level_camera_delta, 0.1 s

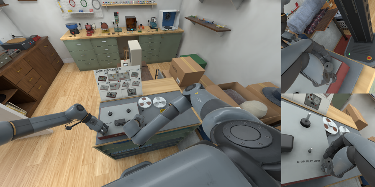R -24 666 287, 0 100 0, 39 0 92, 16, tips 18 31 123, 25 58 124, 6 67 126, -14 43 56. L -281 670 232, 0 100 0, -94 0 33, 35, tips 17 -21 124, 26 -73 125, 6 -72 124, -15 -72 121. Base. Head -19 49. Camera 753, 0 75 66, 100 0 0

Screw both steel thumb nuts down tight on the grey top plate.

R507501497500470500505t500496500i500505500m500502500r500500500 L501499499500500500500t500500500i500500500m500500500r500500500 B500500500
